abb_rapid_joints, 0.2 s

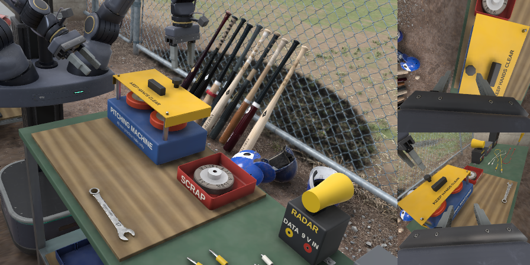R joints -24 14 4 123 71 -3 88, 467 4 262, 64 51 -57, 62 -78 -1, 48. L joints 8 22 11 79 -27 73 -162, 524 295 265, 13 3 -99, 18 -98 -1, 60. Torso joints 438. Base. Camera 1578 -410 736, -69 53 -50, 55 83 11
T_ROB_R: MoveAbsJ [-23.7,13.7,3.7,122.9,71.3,-3.3,88.5], vmax, fine, tool0;
T_ROB_R: g_MoveTo 47.8;
T_ROB_L: MoveAbsJ [7.6,22.2,11.1,79.1,-27.4,73.5,-161.9], vmax, fine, tool0;
T_ROB_L: g_MoveTo 60.1;
Set_torso [437.5];
Set_base [0.0,0.0,0.0];

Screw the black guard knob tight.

T_ROB_R: MoveAbsJ [-23.7,13.7,3.7,122.8,71.3,-3.3,88.4], vmax, fine, tool0;
T_ROB_L: MoveAbsJ [9.0,14.3,10.6,88.9,-30.3,60.1,-160.0], vmax, fine, tool0;
